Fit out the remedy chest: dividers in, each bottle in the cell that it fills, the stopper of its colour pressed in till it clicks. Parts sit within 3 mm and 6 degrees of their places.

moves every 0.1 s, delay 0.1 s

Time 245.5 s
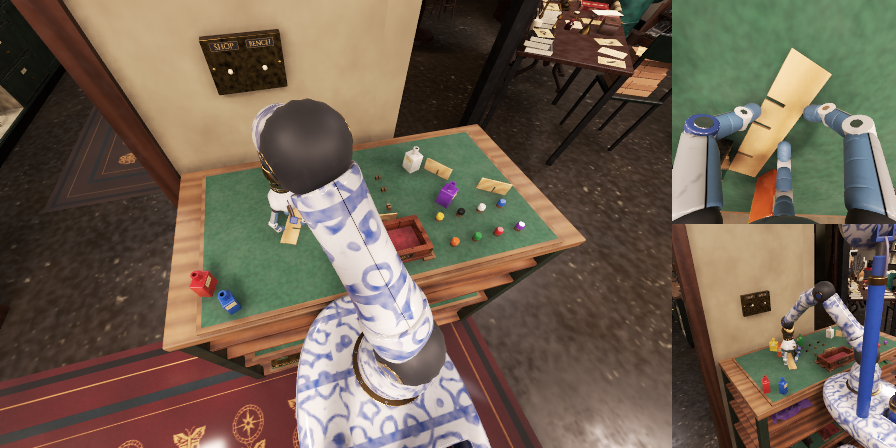C555 R466658365499600500401499514052t500463646i528516645m472517646e491546306 E485555

R500501498t500504500i497497500m503497500
R498502493i499497500
R497502489t500503500i501498500m501498500
R496502487t500502500i501499500m500499500
R496502487t500501500i502500500
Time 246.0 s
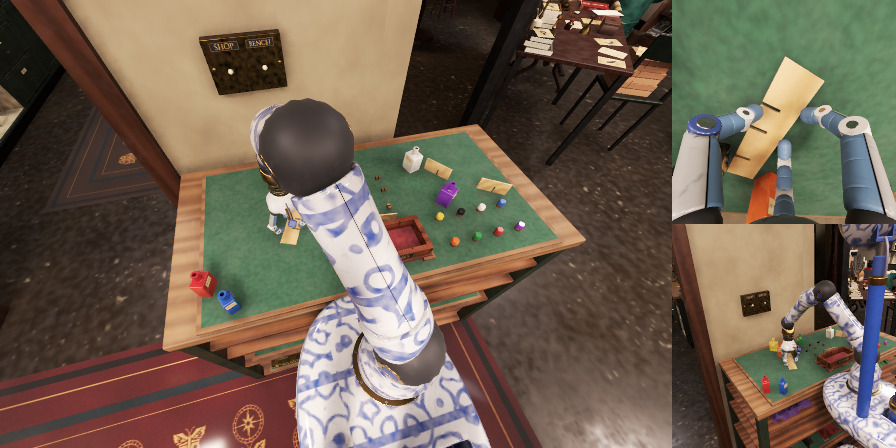C555 R465658362499600500401499514047t500465646i525515646m474516646e491545304 E485555

R496503486t500501500i503501500m498501500
R496503487t500498501i505503501m495503501
R496503486
R496503486
R496503486t500497501
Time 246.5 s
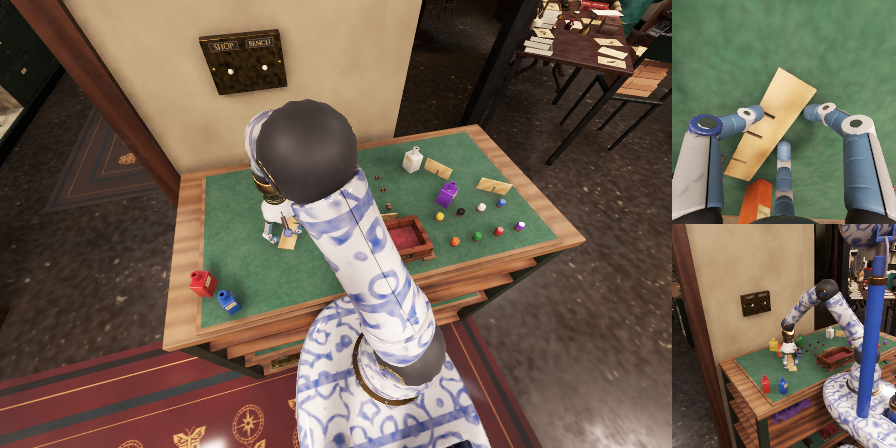C555 R463658355499600501401499514053t500466646i530517647m470518647e492543300 E485555

R496503488
Rt500497501
hold
hold
R496504495t500503501i496498500m504498500
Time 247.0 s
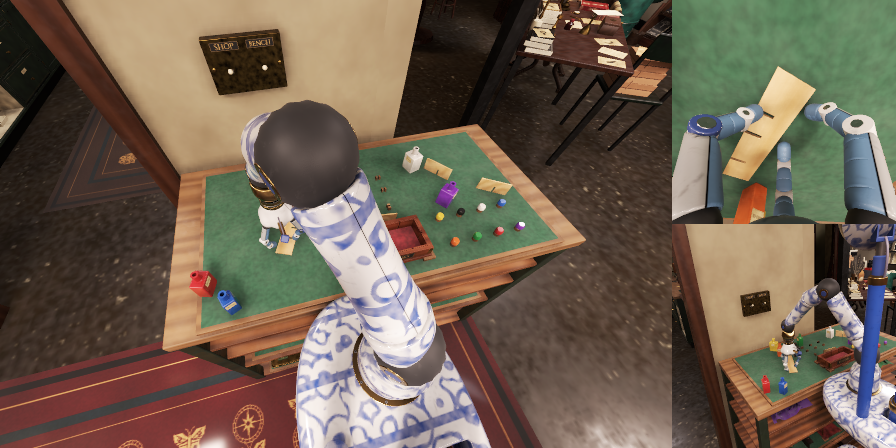C555 R462658351499600500401499514055t500465646i531518647m469518647e492542298 E485555

R493504491500501499500t500509501i491495500m509495500
R491504490t500499500i490494500m511494500
R490504491499502499500t500502499i498499499m502499499
R489504492499503499500t500503498i499499498m500499498
R489503493500503499500t500504499
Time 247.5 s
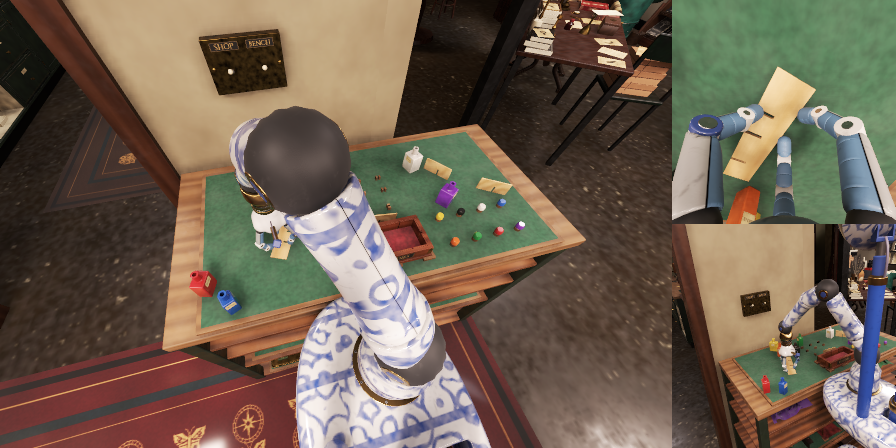C555 R458658348502600500401502516043t500465646i523513646m477514646e490542297 E485555

R489503494500503500500
R488503495500504501500
R485503495500506501500
R480503495500509501500
R475503497499511501500
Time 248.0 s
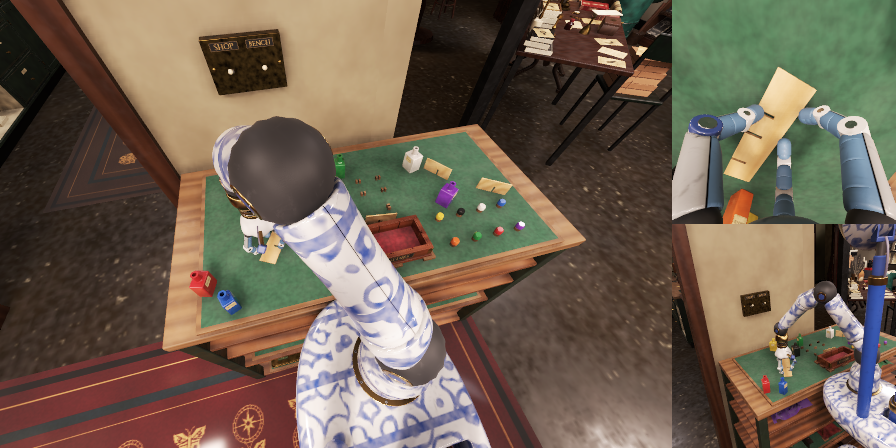C555 R451658345503600500403503524044t500466646i524514645m476514645e487543295 E485555

R471503499499513501500
R469503500500514501500e482511496
R469503501501515501500
R469503502500515501500
R469503502500514501500
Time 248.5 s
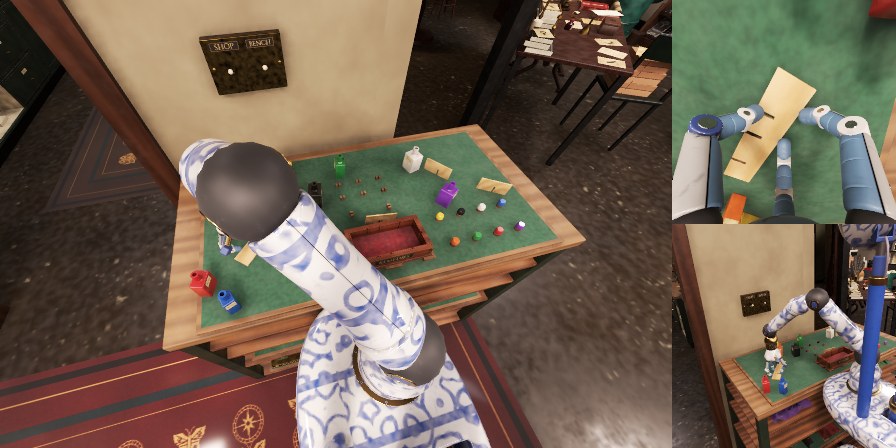C555 R436658345504600499412504548044t500466646i524514645m476514645e478549294 E485555

R469503502501514501500
R468503502501514502500
R468503502500512502500
R469503502500509501500
R469503501500506501500
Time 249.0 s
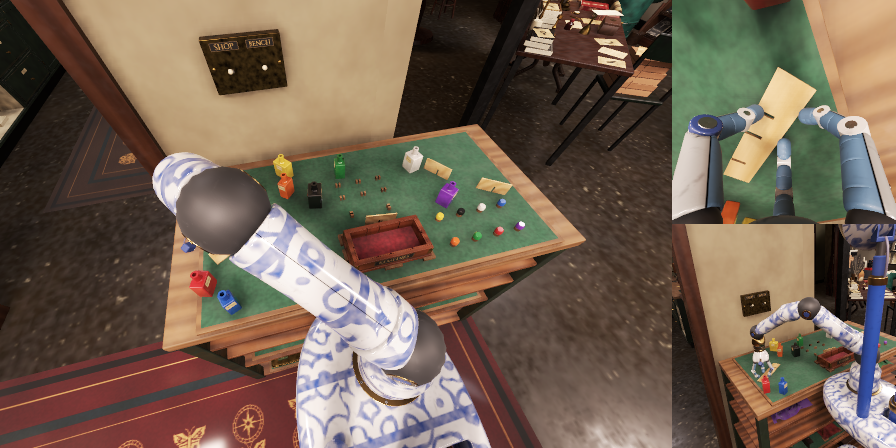C555 R420658346503600498426504567044t500466646i524514645m476514645e468558295 E485555

R469503501
R472503502
R476503502
R485503501
hold
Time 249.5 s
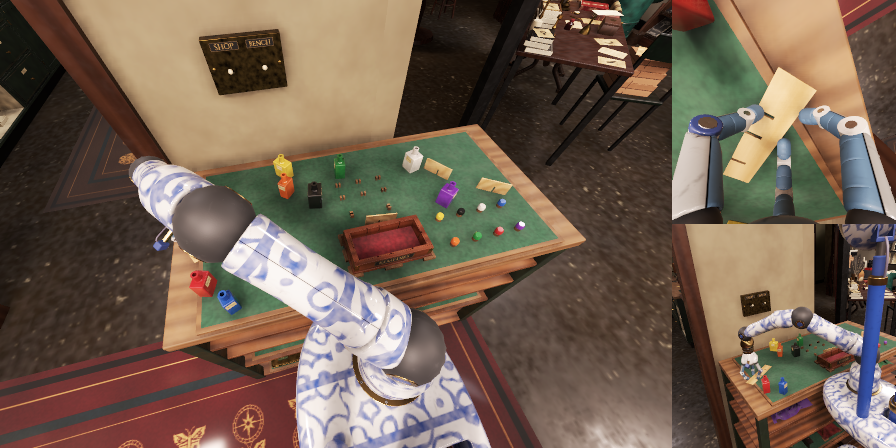C555 R406658347503600498429504570044t500466646i524514645m475514645e461568297 E485555

hold
hold
R495503499i501500500
R491502498t500502500i503501501m498501501
R489502497t500501500i505502501m496502501
R489503497t500500501i505503501m495503501
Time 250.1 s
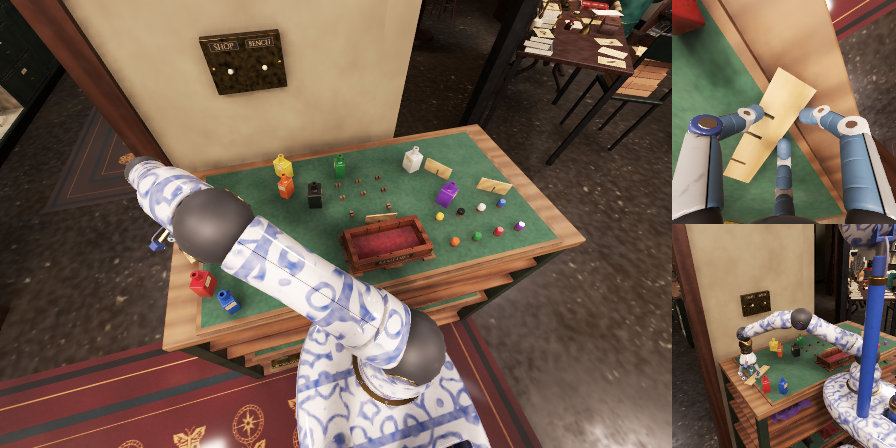C555 R404658347503600498429504570045t500466646i524515645m475514645e460570298 E485555

R489502497i504502501
R489502497
R489503497
R490503497t500501500
hold
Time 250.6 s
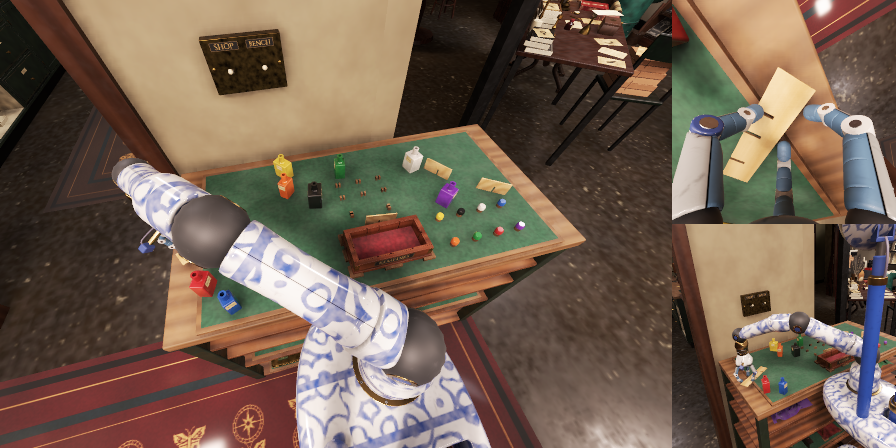C555 R398658345503600498429503570053t500465647i529517647m471517646e458574298 E485555

R497502499
R499499500
R500496500t500501499
R500497500
hold
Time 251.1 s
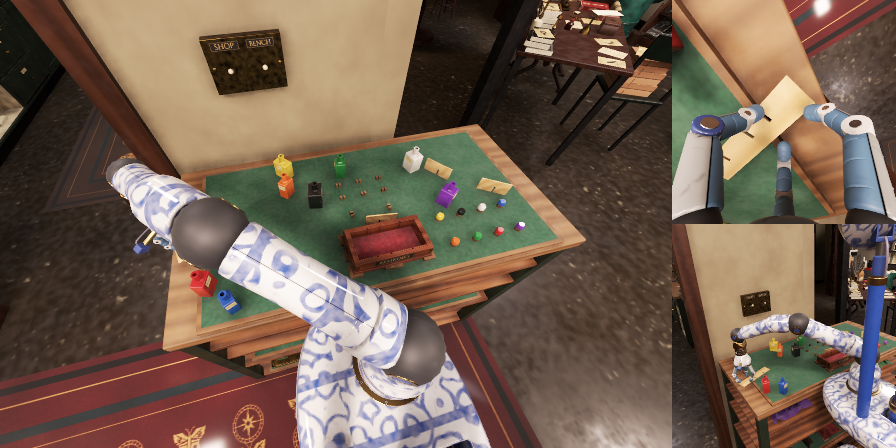C555 R397657345502600498429503570052t500466647i529517647m470517646e458574298 E485555

Rt500499500
hold
hold
R501501502500502500500t500494500i505503500m495503500
R501501504500504500500t500490500i509505500m492505500
R501501504500507500500
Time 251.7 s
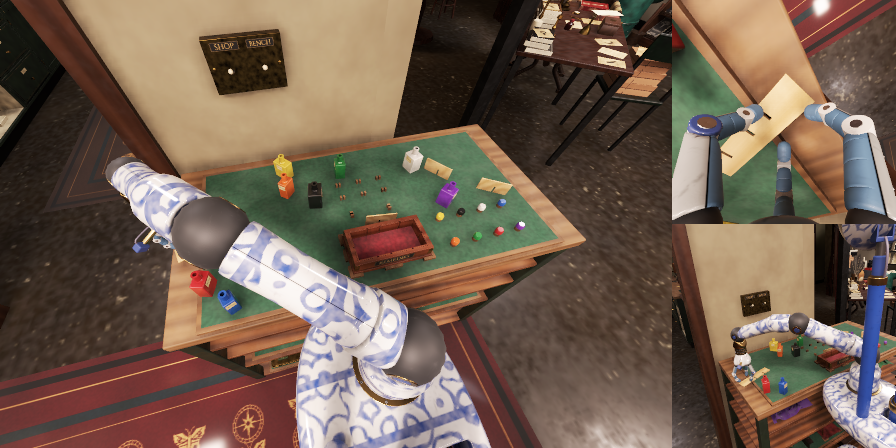C555 R397656345502600498430503572057t500463646i531518647m468518646e458574298 E485555

R501501504500508500500i505503500
R501500504500508500500
R501500504500509500500e498502498
R501501504500507500500
R500502503500505500500
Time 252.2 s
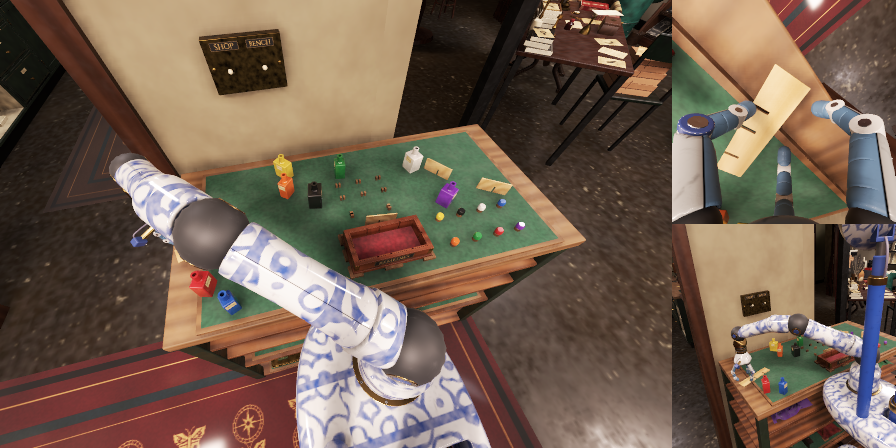C555 R397656347502600498442503582071t500456646i538522647m463522646e457575298 E485555

R501503503
R501505501
R500505500
hold
R499502499
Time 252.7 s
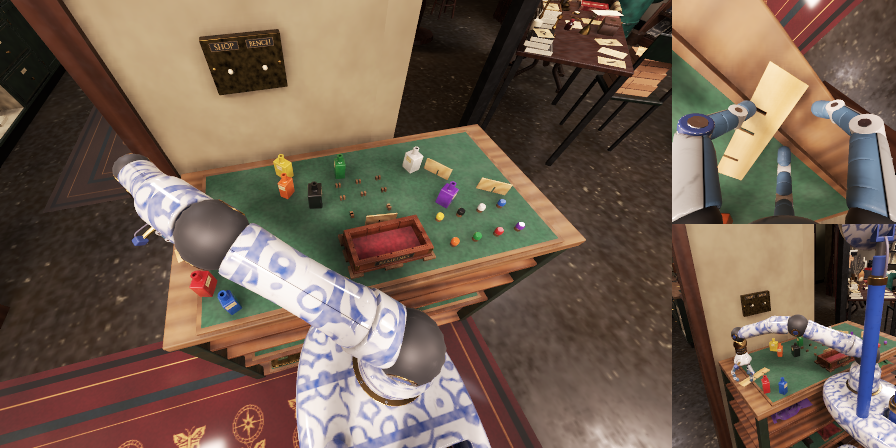C555 R398658348502600498445503583071t500456646i538522647m463522646e457576299 E485555

R498502498
R496502497t500500501
R494502496m500500501
R493502495
R493501496
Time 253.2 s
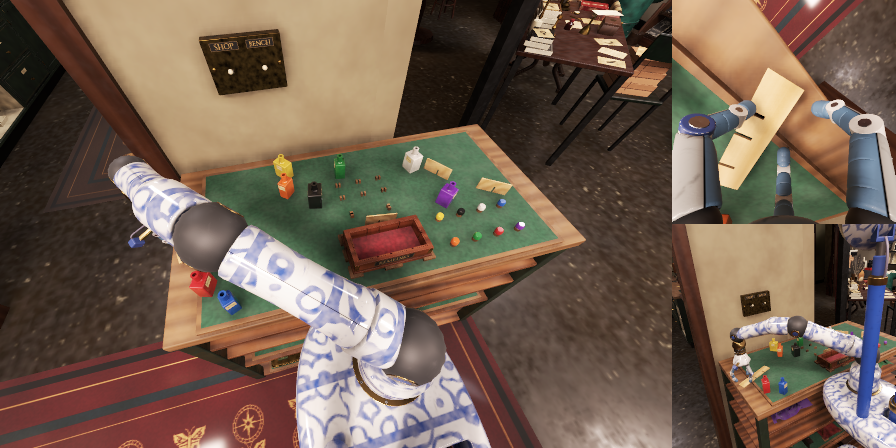C555 R396658347502600498445503583073t500456647i538522647m459522647e456578299 E485555

R495500497m504499500
R498498498
R499497492
R498498486
R498499489m500501500
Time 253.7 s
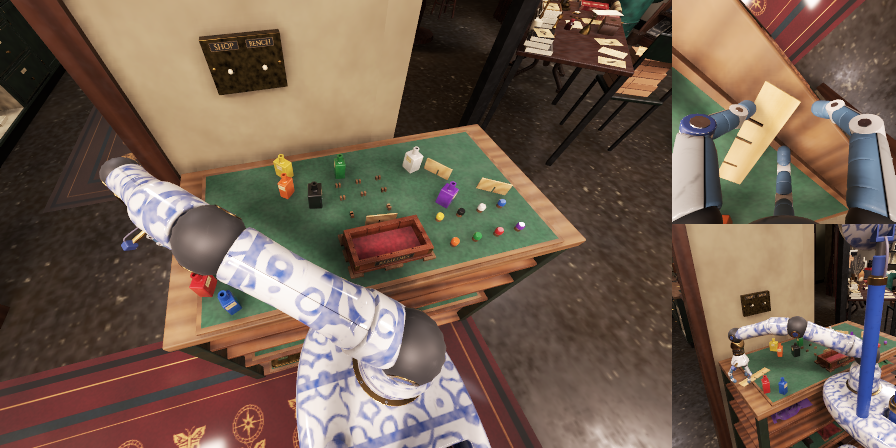C555 R394657344502600498445503583071t500456647i538522647m462522647e456578297 E485555

hold
hold
Rt500495500i497498500m503498500
Ri499499501m501499501
Rt500495500i499499501m501499501
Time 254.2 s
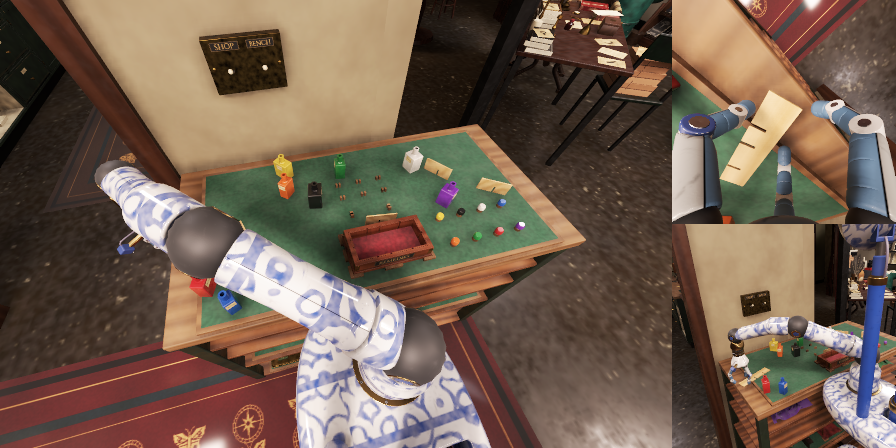C555 R393656342502600498445503583072t500454647i537521647m463522647e456577296 E485555

Rt500495500i498499501m502499501
Rt500495500m502498500
Rt500495500i497499500m503498500
Rt500496500i497498500m503498500
Ri497498500
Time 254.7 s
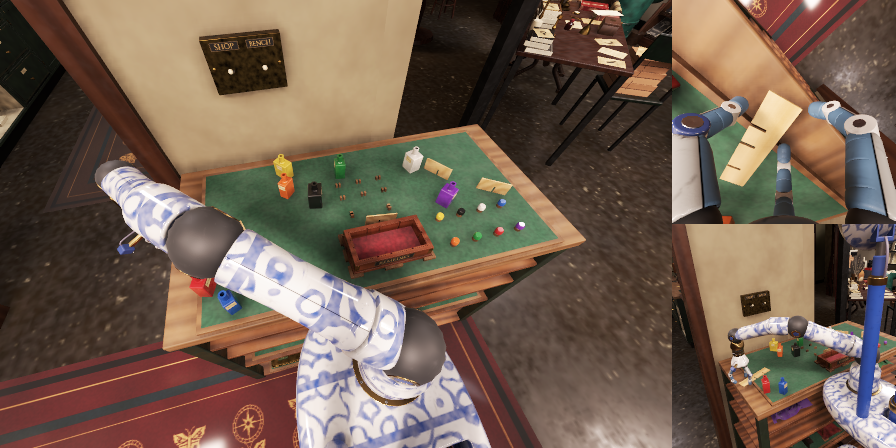C555 R393656342502600498445503583073t500446647i534520648m466520648e456577296 E485555

Ri497498500m503498500
Ri497498500m503498500
Ri497498500
Ri497498500m503498500
Ri494497499m505497499
R502501503500501500500m505497499
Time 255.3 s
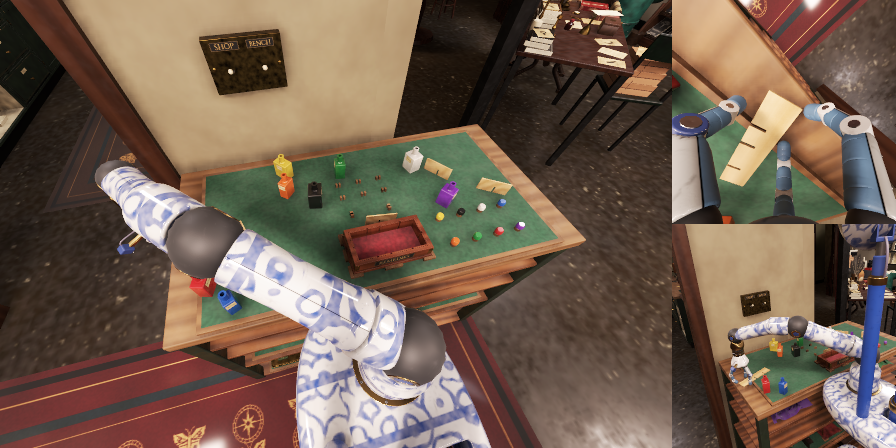C555 R393656342502600498445503583067t500445647i530517648m470517648e456577296 E485555

R503501506500502500500i494497499m505497499
R503501507502502501500i495497500m505497500
R503501506503501502500i496498500m504498500
R502501504503500502500
R501503502
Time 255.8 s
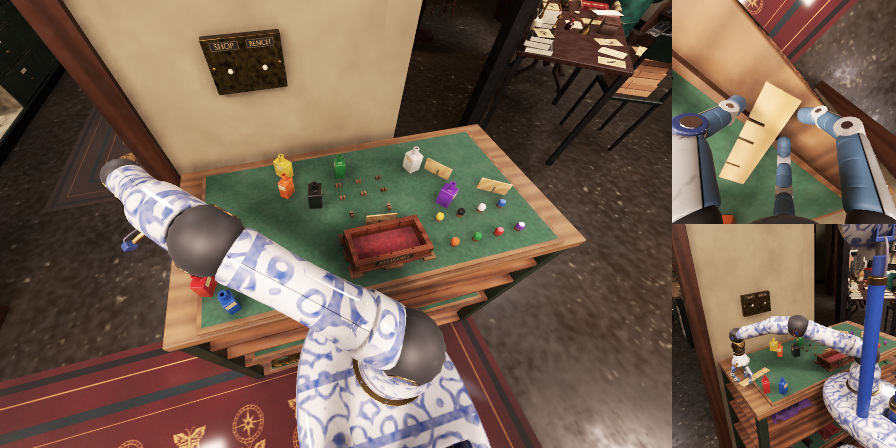C555 R394656345500600500447500585056t500445647i522513647m477513647e456575296 E485555

R500505500
R500506500
R500506500
R500506500
hold
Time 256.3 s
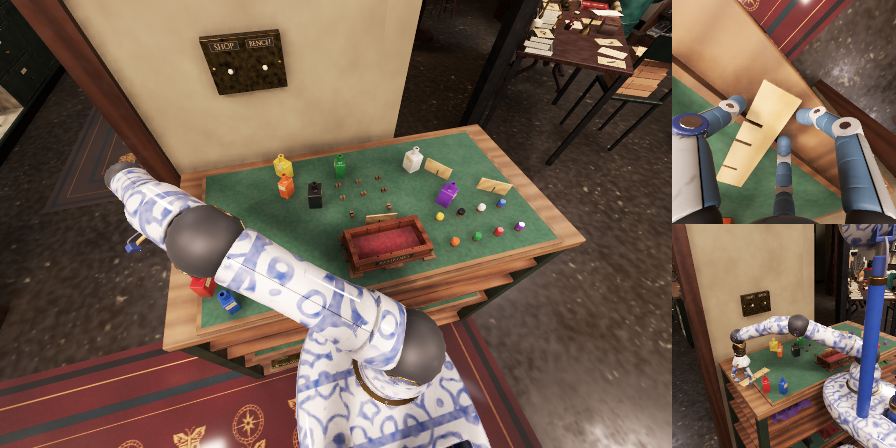C555 R395659345500600501446499584054t500445647i521513647m478513647e456575295 E485555

hold
hold
Rt500512500i497498501m503498501
hold
Rt500512499i496498500m504498500
Rt500512499i495496499m505497499
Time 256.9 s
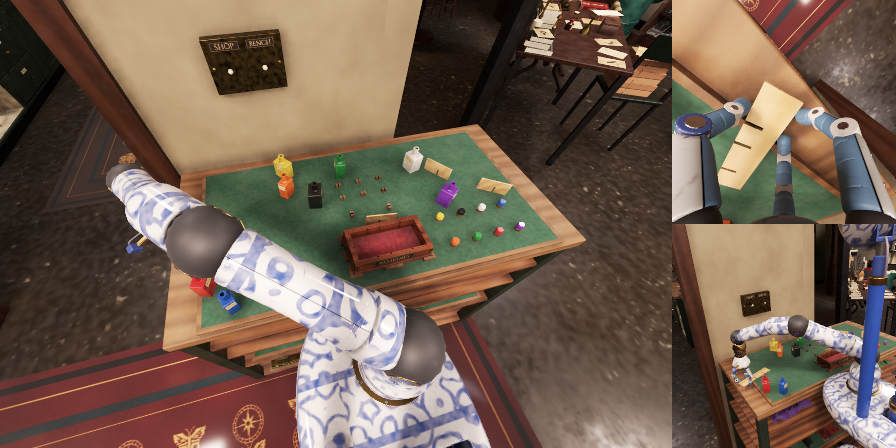C555 R394659345500600501446499584047t500452647i520512648m480512648e456576295 E485555

Rt500512498i495495498m505496498
Rt500513498i495493497m505494498
Ri496491497m505492497
Rt500513497m504491497
Ri496491497
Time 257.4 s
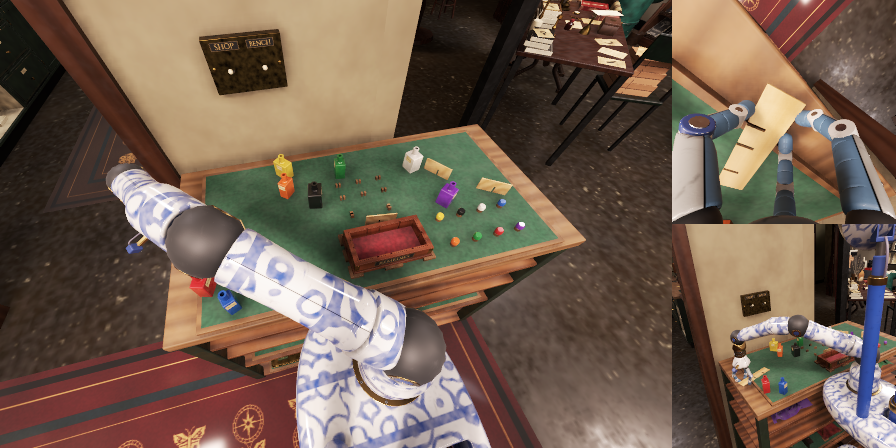C555 R394659345500600501446499584043t500455647i518513648m482513648e456576295 E485555

hold
hold
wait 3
R500497500
R501493500
R501492500
